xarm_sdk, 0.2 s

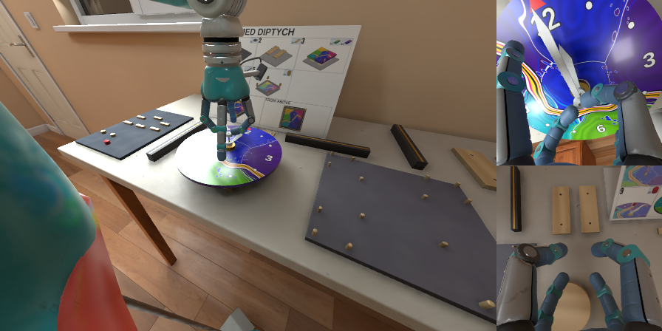R 560 -239 1045, 62 13 -78, -38 -82 -44, 40, tips 0 -27 123, 27 0 123, 0 27 123, -27 0 123. L 344 295 935, -1 0 -100, 62 -78 0, 8, tips 0 11 111, 78 0 121, 0 -10 111, -79 0 121. Base. Head 42 39. Camera 140 57 1103, 58 52 -63, 67 -74 0
right.set_servo_cartesian([560.2, -239.2, 1044.6, -150.6, -27.1, -39.1])
right.set_gripper_position(269)
right.move_thumb(0.0, -26.5, 123.1)
right.move_index(26.9, 0.0, 123.1)
right.move_middle(0.0, 26.7, 123.1)
right.move_ring(-26.6, 0.0, 123.2)
left.set_servo_cartesian([343.7, 295.5, 935.4, -179.7, 0.4, 38.6])
left.set_gripper_position(53)
left.move_thumb(0.0, 10.9, 111.2)
left.move_index(77.7, 0.0, 121.3)
left.move_middle(0.0, -10.4, 111.2)
left.move_ring(-78.9, 0.0, 120.7)
base.move(0.0, 0.0, 0.0)
head.move(42.0, 38.9)

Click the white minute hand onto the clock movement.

right.set_servo_cartesian([560.0, -239.2, 1044.7, -150.6, -27.1, -39.1])
right.set_gripper_position(268)
right.move_thumb(0.0, -26.3, 123.1)
right.move_index(27.0, 0.0, 123.1)
right.move_middle(0.0, 26.8, 123.1)
right.move_ring(-26.7, 0.0, 123.1)
left.set_servo_cartesian([343.3, 295.4, 930.9, -179.7, 0.4, 38.6])
left.set_gripper_position(0)
left.move_thumb(0.0, 3.9, 106.1)
left.move_index(77.3, 0.0, 121.4)
left.move_middle(0.0, 0.5, 103.2)
left.move_ring(-78.6, 0.0, 120.9)
head.move(41.8, 39.0)
